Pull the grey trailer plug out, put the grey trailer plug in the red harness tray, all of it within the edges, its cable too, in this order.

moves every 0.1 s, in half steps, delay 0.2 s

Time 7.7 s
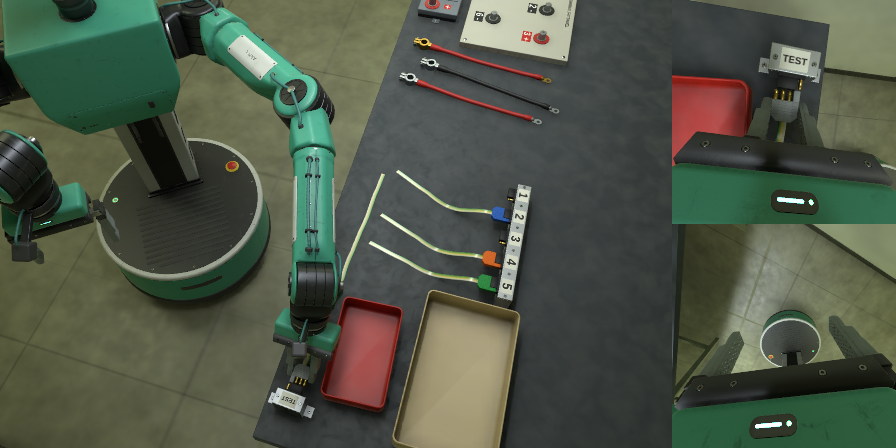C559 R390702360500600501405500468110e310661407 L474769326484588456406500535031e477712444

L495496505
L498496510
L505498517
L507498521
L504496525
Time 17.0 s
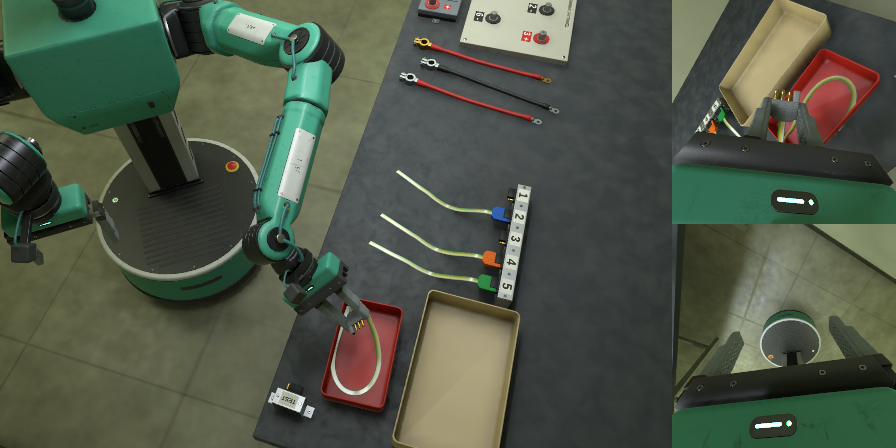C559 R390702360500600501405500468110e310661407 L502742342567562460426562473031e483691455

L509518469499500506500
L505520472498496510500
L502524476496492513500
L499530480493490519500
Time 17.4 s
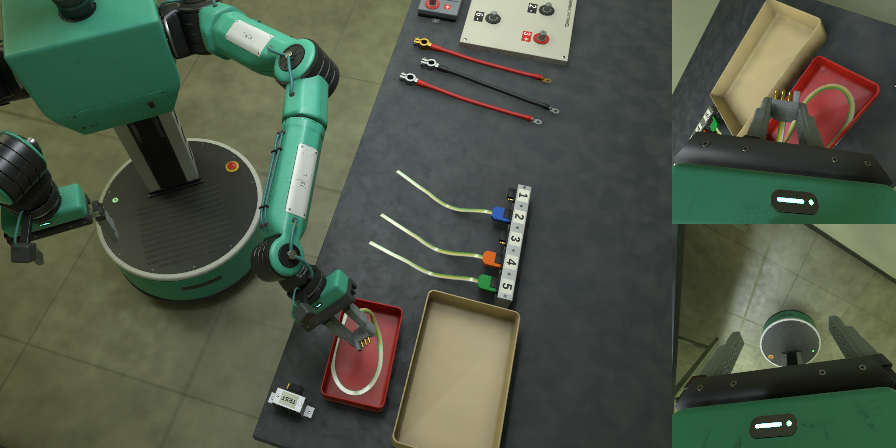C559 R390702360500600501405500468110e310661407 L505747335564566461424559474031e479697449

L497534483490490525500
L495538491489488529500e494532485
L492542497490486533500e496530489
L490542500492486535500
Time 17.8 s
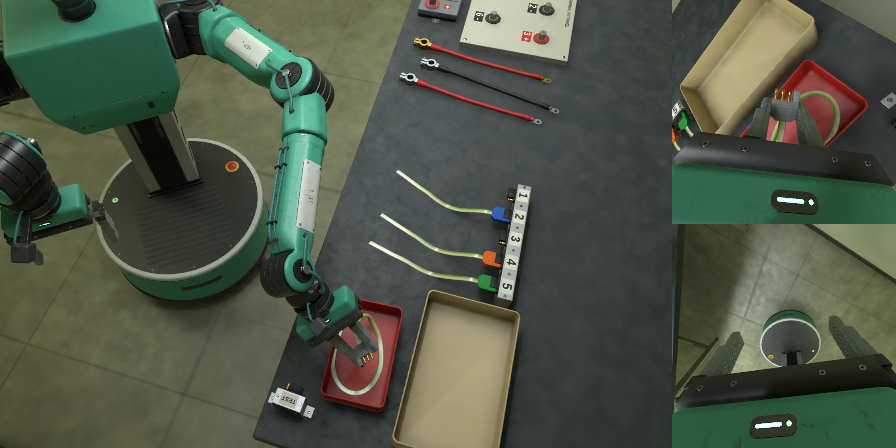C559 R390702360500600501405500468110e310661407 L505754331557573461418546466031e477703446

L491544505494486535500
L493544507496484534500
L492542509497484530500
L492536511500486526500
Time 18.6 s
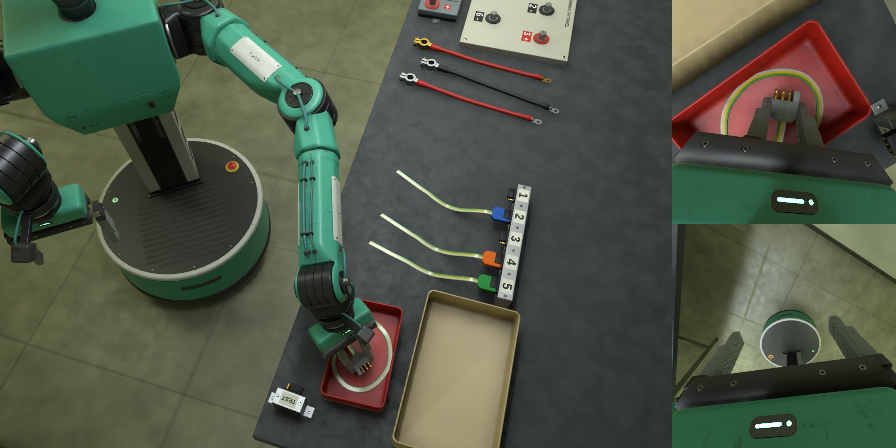C559 R390702360500600501405500468110e310661407 L502772333528590466416506447031e479715445

hold
L498498502500500500512
L500498502
hold
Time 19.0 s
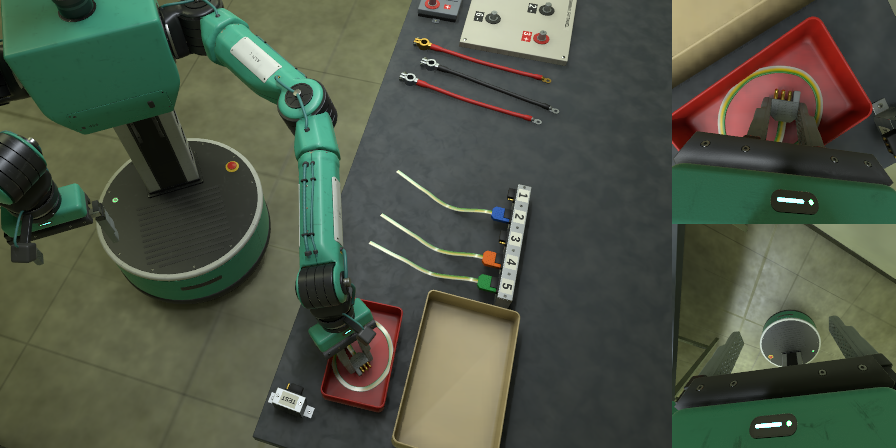C559 R390702360500600501405500468110e310661407 L502772333528590467416506446031e479715444

hold
hold
L497490504
L495480505
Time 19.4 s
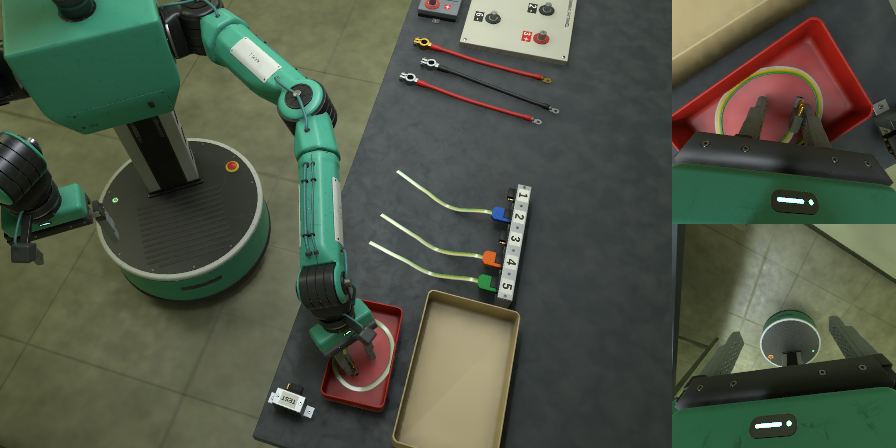C559 R390702360500600501405500468110e310661407 L502772333528590467416506446043e479715444

L493460507
L490438511e497470506
L487420516e499458508
L485412520e500456512
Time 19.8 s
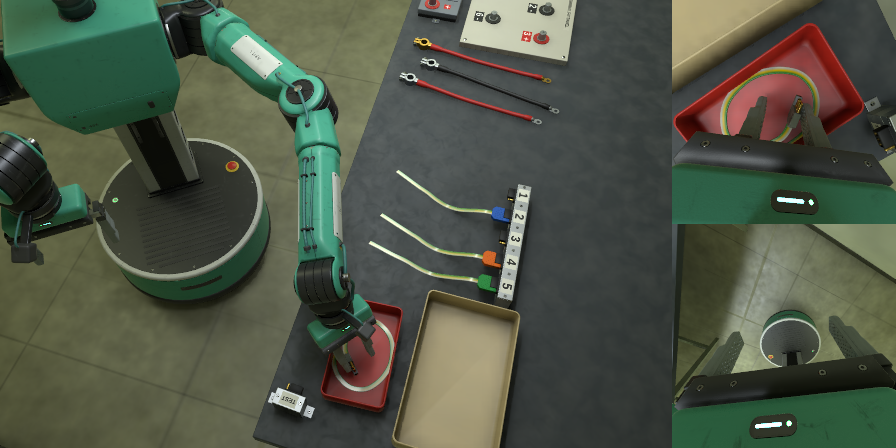C559 R390702360500600501405500468110e310661407 L501767333528590467416506446043e479713445

L482412525
L477414529
L475420528
L477424529
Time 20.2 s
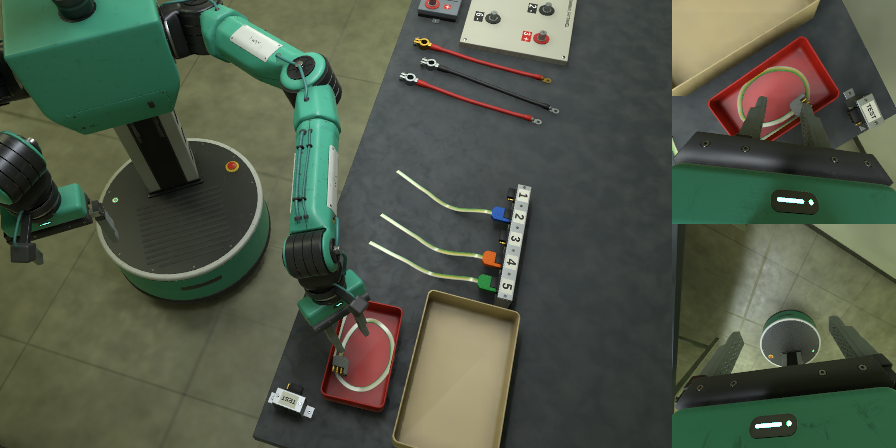C559 R390702360500600501405500468110e310661407 L498746338528590466416506446043e482701451

L480438523e498468512
L485458516
L490478509
hold
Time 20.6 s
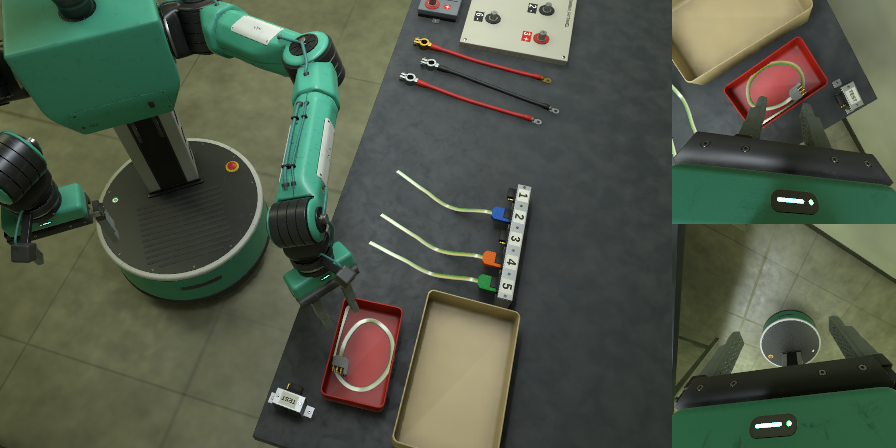C559 R390702360500600501405500468110e310661407 L494733343528590466416506446043e483694455

hold
hold
L497496504
hold
hold
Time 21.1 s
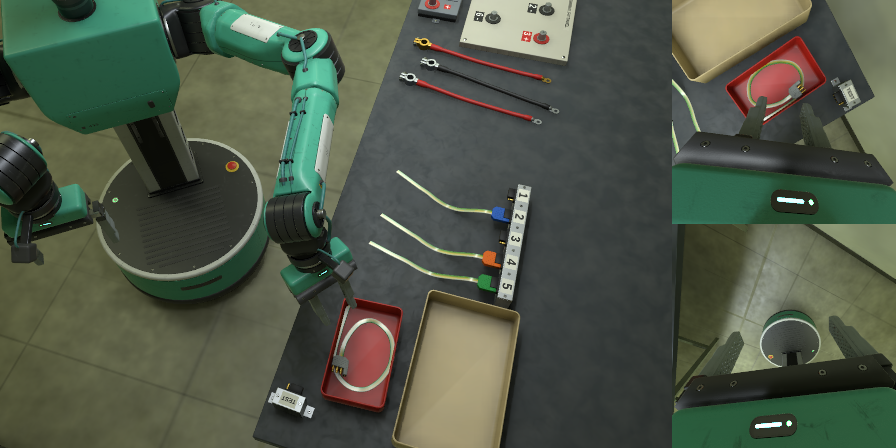C559 R390702360500600501405500468110e310661407 L493733343528590467416506446043e483693455

hold
hold
hold
hold
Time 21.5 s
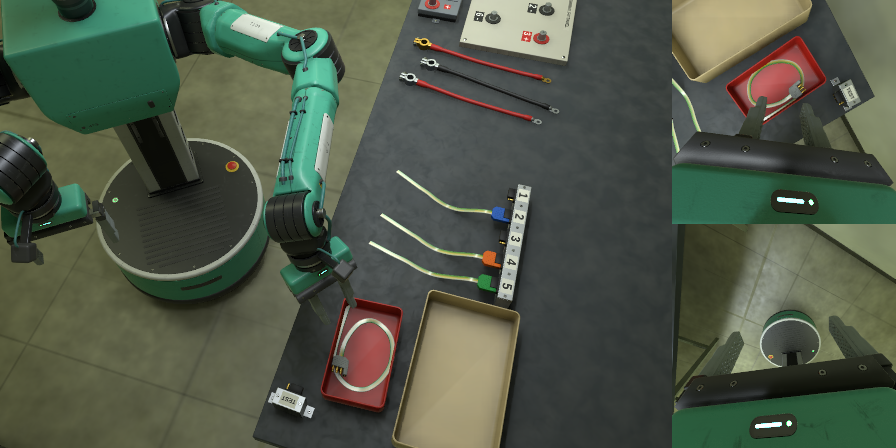C559 R390702360500600501405500468110e310661407 L493733343528590467416506446043e483693455

hold
hold
hold
hold
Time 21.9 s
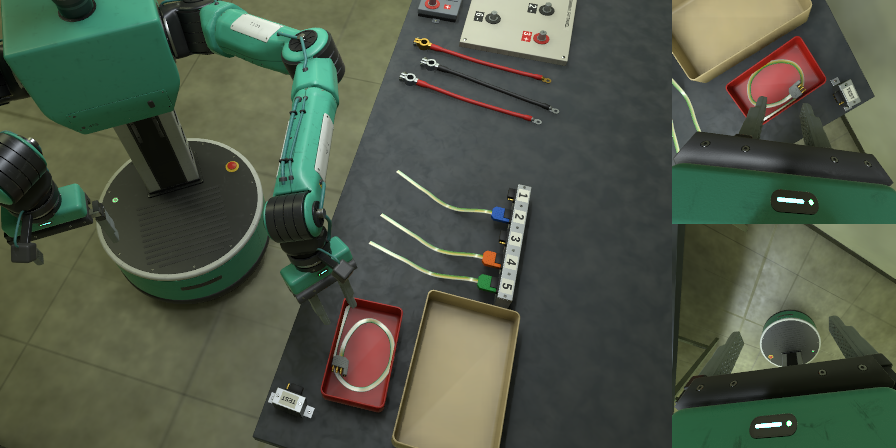C559 R390702360500600501405500468110e310661407 L493733343528590467416506446043e483693455

done
